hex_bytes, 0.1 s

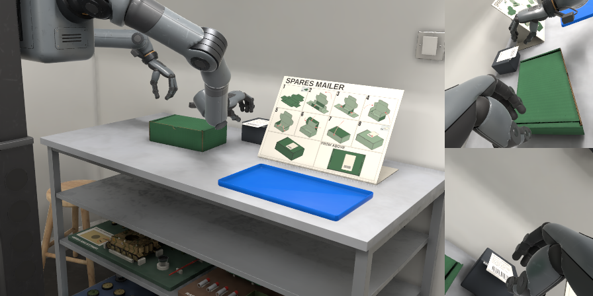R 75 380 1780, 42 74 53, 47 -68 57, 27, tips 17 25 123, 25 68 124, 6 68 124, -15 69 121. L -220 346 1918, -7 100 -7, -99 -7 9, 21, tips 17 -28 124, 25 -66 124, 6 -65 124, -14 -66 121. Base. Camera 1307, 1 28 96, 100 -2 0

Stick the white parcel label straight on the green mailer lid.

7FD7FD899800800800B86800800800800800800800800800800800800800800800800800800C7D800800800800800800800800800800800800800800800
